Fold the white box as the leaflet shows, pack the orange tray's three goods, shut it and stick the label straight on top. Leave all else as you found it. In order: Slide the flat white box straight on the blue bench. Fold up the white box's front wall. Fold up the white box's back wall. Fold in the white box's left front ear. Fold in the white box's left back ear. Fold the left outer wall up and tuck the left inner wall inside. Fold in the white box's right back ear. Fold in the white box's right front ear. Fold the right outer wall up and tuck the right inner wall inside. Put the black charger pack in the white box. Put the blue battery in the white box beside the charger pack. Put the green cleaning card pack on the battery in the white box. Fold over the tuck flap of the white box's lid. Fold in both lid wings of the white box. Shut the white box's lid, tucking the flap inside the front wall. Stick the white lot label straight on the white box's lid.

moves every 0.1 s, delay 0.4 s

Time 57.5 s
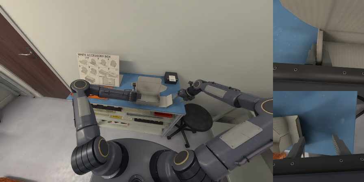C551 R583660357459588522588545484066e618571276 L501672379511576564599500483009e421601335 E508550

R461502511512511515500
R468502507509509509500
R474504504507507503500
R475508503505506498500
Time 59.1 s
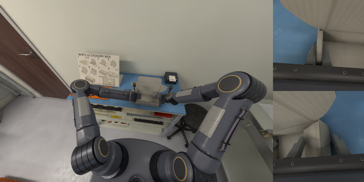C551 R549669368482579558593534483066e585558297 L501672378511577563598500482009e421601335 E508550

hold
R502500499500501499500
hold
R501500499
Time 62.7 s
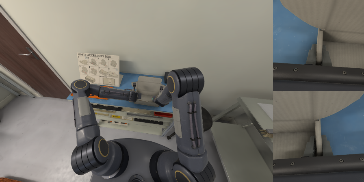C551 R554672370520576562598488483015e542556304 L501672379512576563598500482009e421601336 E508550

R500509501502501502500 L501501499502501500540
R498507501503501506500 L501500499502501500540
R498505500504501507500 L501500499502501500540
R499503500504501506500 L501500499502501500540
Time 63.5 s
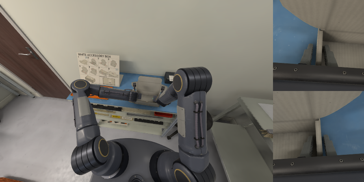C551 R553673369514577562598496483025e547555303 L502672379512576564598500482033e422601335 E508550

R499483489495500501500 L499480490496501500500
R497472481489500502500 L498470481489501501500e496476492
R494465476488500503500 L496465476488500502500
R496461476493500502500 L494465475492500502500
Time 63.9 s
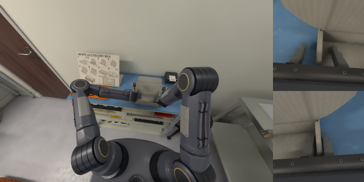C551 R553672368512576564598499482017e551554302 L501672378511576564598500482059e421601335 E508550

R502459480495500506500 L483468481493500501500
R513462486493503519500e523481471 L459479496489500502500e466485473
R521469492490505530500e550487488 L445492509486501502500e460497472
R523476497489506534500e554495501 L451498512489502502500e467502477
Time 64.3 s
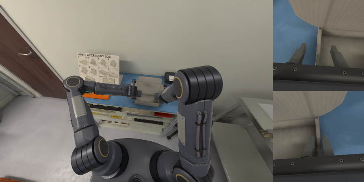C551 R552660361510584553598500482017e541546290 L500660371510584553598500482059e419592332 E508550

R519482499489506533500e545503511 L465500508493503501500e479503484
R518484499489507533500e539509517 L469501507495503502500e483504487
R517483500487508536500e535516524 L465501509495505502500e482505486
R519480503480512542500 L454502512493511503500e479508483
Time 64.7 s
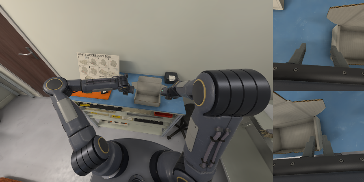C551 R557646356486589544593527476017e546538278 L483652371508591540598499481059e407584322 E508550

R518478506473515544500 L445503515492518503500e477514482
R512479510468516538500 L442505516493525503500e480518486
R503481515465516531500 L444507516494531504500e484522491
R495483520462517528500 L444508518496537504500e490524498
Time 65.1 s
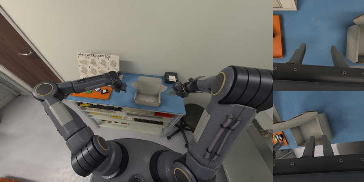C551 R565637357441575531559565453017e566544288 L465653375509595530596500471059e396587313 E508550

R489485524459518528500 L445511519497541504500e495527504
R483488528457519527500 L448513520498545503500e501527510
R482491526461518523500 L456513518499541502500
R488495515476511513500 L476508510500525501500
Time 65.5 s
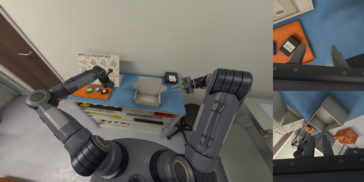C551 R569629363416551518512550414017e575557301 L441655383514598516575500434059e389595309 E508550

L493501502
hold
R500499499 L501499499501500501500
L501505500501500501497
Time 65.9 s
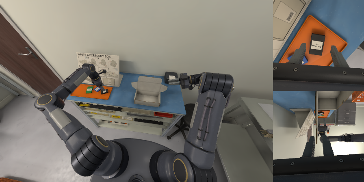C551 R563625372407532517483503401017e577566308 L424660389518598505535499406059e390603311 E508550

L501521500
L501533499
L501531499500500501497e500517502
L501519499e500513501
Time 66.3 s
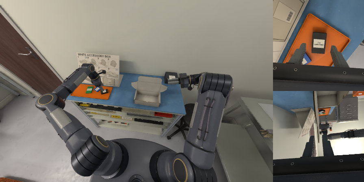C551 R562625373407531517482500402017e577566308 L424661390517598506531500405059e390604312 E508550

L501511499501500500497
L500506499
L501502499500500500497
hold
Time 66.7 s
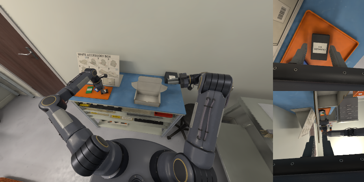C551 R562625373407532517482500402017e577566308 L424673390516599505531500405053e390609312 E508550

L501499499500500500497
L500499499
L500499499500500500497
hold
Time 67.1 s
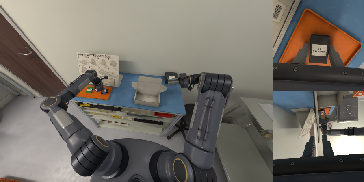C551 R562625373407532517482500402017e577566308 L424675390516599506531500405047e389611312 E508550

L501499499500500500497
hold
hold
L500499499500500500497
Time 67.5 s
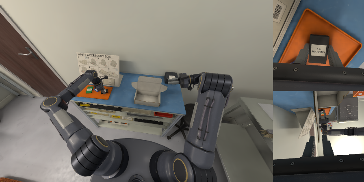C551 R562625373407532517482500402017e577566308 L424675390516599506531500405042e389611312 E508550

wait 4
L501496499
L501491499
L502479499
L505468497501497500500
L517467492501488501500e500482497
L531473487500479500500e501480497
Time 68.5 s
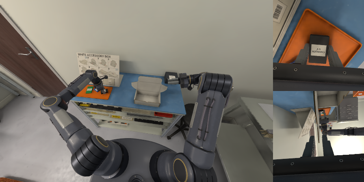C551 R562625373407532517482500402017e577566308 L424674390516599506531500405042e390610312 E508550

L548479482500469500500e507466499
L559482478500462500500e514458502
L568486474500458499500e528448508
L574488473500458499500e545438513
